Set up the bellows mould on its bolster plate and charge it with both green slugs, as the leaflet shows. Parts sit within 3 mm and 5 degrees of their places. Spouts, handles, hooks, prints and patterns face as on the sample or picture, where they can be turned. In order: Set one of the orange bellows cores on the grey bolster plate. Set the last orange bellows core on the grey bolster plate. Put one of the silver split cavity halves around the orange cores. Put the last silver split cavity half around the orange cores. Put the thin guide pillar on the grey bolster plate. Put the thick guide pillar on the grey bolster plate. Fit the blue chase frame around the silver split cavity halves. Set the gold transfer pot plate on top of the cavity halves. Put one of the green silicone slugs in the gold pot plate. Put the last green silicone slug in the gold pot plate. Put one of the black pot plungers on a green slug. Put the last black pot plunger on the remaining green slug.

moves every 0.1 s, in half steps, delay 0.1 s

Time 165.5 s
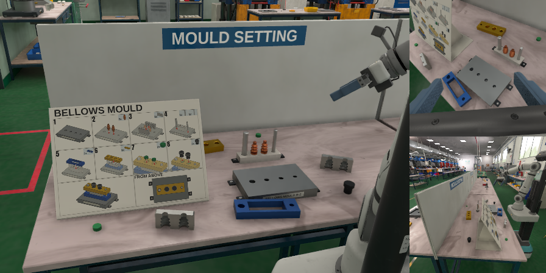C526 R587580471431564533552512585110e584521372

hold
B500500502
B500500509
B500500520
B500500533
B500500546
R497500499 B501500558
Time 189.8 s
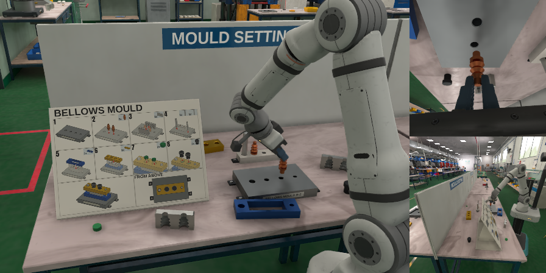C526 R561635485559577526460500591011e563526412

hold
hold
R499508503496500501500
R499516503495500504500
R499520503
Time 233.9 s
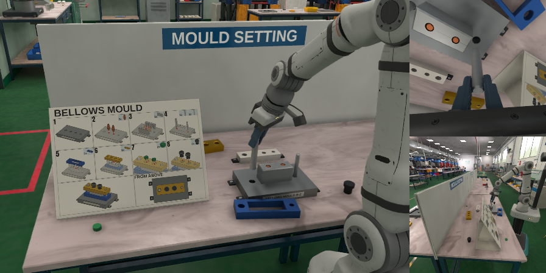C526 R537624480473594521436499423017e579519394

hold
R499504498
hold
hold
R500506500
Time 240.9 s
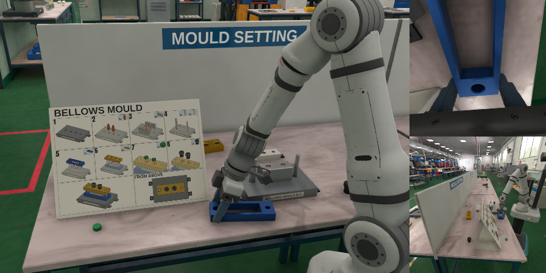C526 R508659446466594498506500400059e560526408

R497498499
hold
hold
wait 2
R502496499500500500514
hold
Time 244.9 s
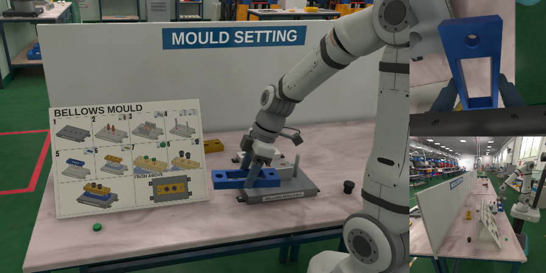C526 R529633452471596496512499401059e579519389

R562466576500492500500
R566482579500492500500
R566494581501490502500
R565500577501490502500
R557502567
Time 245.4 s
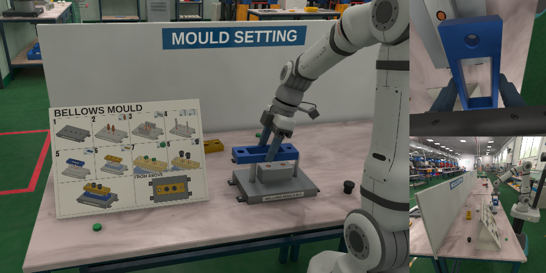C526 R544625471471596493520499402059e580520398

R544504552502496499500
R529506534
R517508519
hold
R503498501
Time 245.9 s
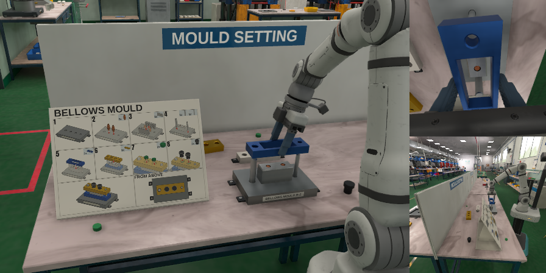C526 R554628483472596492524499403059e581522408

hold
hold
R502504499
R502512499
R500514500501502502500
R500510500
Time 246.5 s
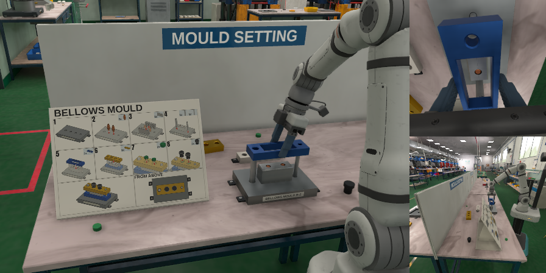C526 R555630483472596493524499403059e581523409

R501508497
R501512497
R500518500
R500526500
R502526499
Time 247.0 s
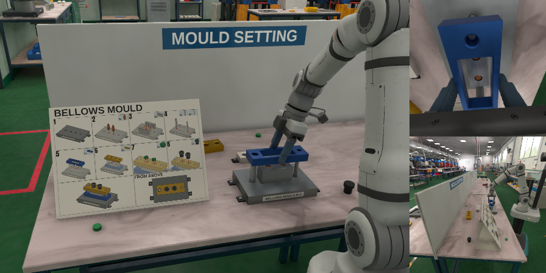C526 R554635483471595493523500403059e580524412

R502522499
R502518499
R500520500
R500526500
R502534499
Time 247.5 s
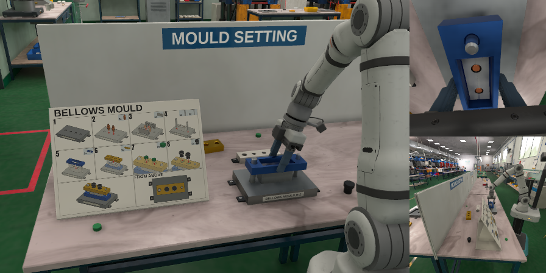C526 R554642483471595493523500403059e580525416

R502534499
R502528499
R502518499
R500508500
hold
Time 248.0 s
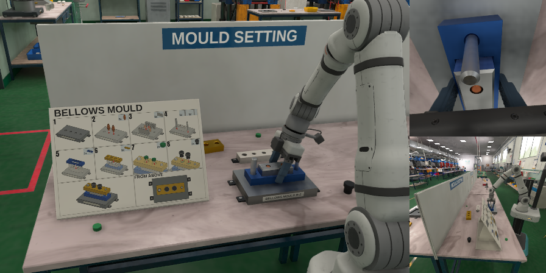C526 R554651483471595493523500403059e579528422

hold
R500502500500500500515
hold
hold
hold
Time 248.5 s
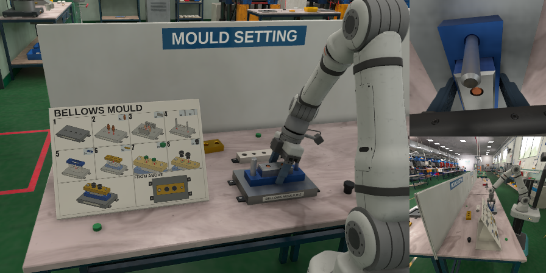C526 R554652483472596493523500403068e579528423

hold
R502490499
R500478500
R500456500
R497436503
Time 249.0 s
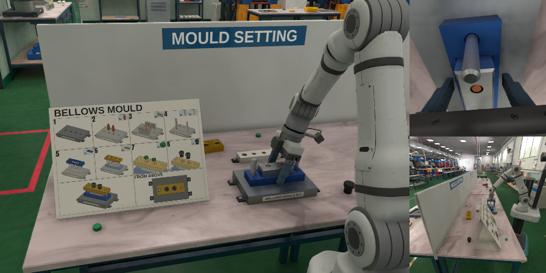C526 R555650483472596493523500403074e579528422

R484422514
R467422533501498502500
R445448555501496502500
R429476569499494503500
R419500577
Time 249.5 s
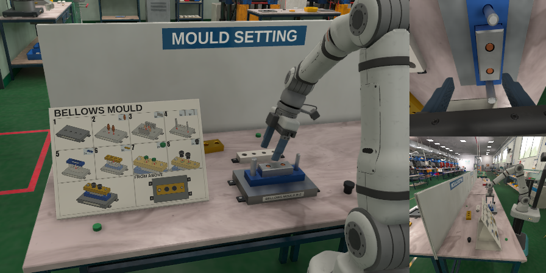C526 R548633489471595493524501403074e578526417

R420512579499496503506
R421518578499494503500
R421522578499494503500
R421524576501496504500
R423524576501496504500
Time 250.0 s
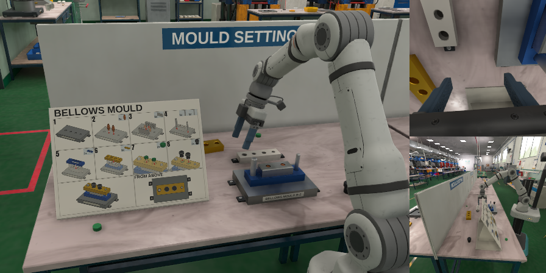C526 R528635510471595490529499404080e568537436

R423526576501494502500
R423528578499494503500
R423528576499496504500
R428526572501496504500
R437526562
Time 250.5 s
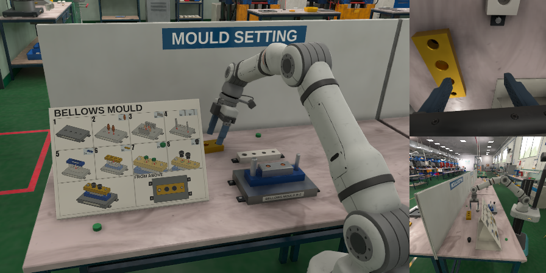C526 R509642528469594488534499406080e556558454

R448526552501498502500
R468522535
R481516519
R492506507
hold
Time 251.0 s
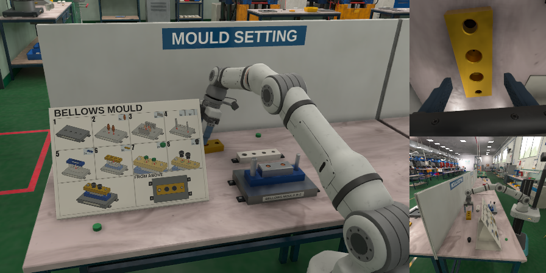C526 R496648541468594487535499406080e549577464

hold
hold
R500510500
R500522500
R500538500
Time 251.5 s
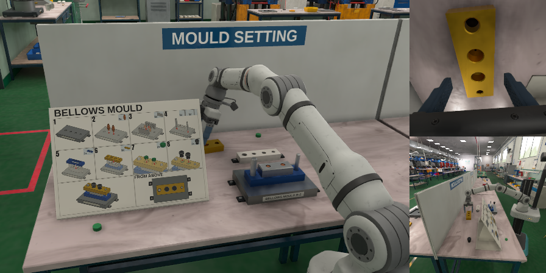C526 R495649542468594488535500406080e549578464

R500544500
R500538500
R500524500502500499467
R500512500
hold
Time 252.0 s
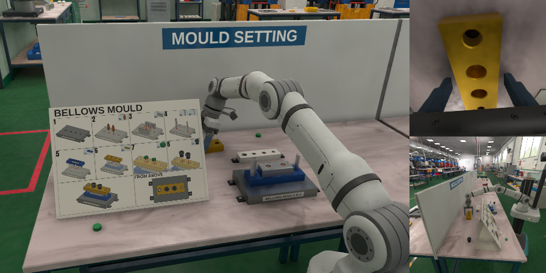C526 R495659542468594488535500406080e548581465

hold
R500500500
hold
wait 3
R500490500
R500476500500502500500
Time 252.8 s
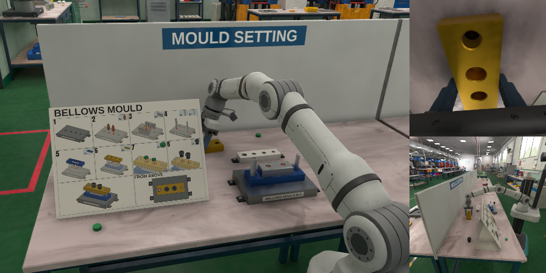C526 R495659542469594488535500406059e548581465

R502450499500510500500
R505424496501520502500
R511412494501528502500
R513426493501534502500
R514444491501538502500
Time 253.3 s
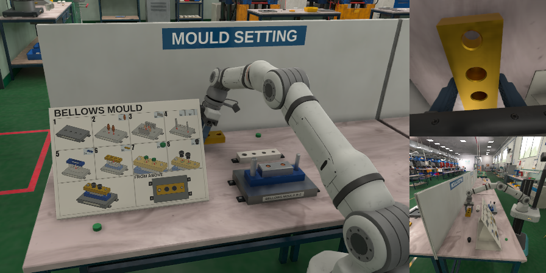C526 R496647541467594493520500402059e550573461

R515454488501538502500
R517456488498538501500
R516460486498538501500
R517464483501538502500
R521464482501538502500
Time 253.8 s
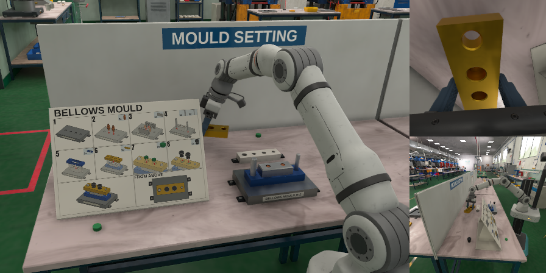C526 R500639538467594505484500401059e553558453

R523464481500540500500
R523468481500540500500
R522470478501538502500
R526472476501538502500
R528474477500538500500
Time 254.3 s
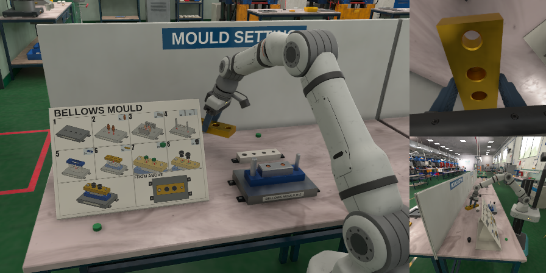C526 R505633534471594517449500414059e556547443

R527476476500538500500
R527478476501538502500
R527478476501540502500
R527480476500540500500
R527482474500538500500
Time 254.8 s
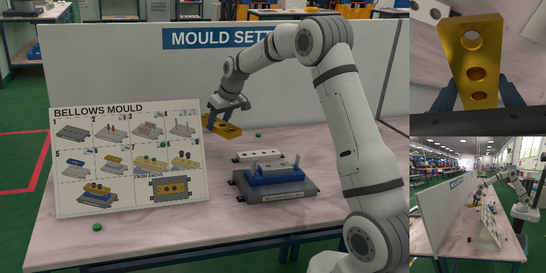C526 R512629528479594527422500438059e559538434

R528484471501538502500
R529484473501538502500
R529484473500538500500
R529488473498540501500
R528488471500540500500
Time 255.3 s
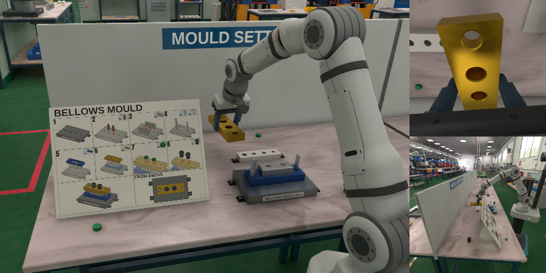C526 R519628522490594533405501469059e561533427

R528488471500538500500
R528486471501538502500
R530488470501540502500
R529488473500540500500
R528488471500538500500
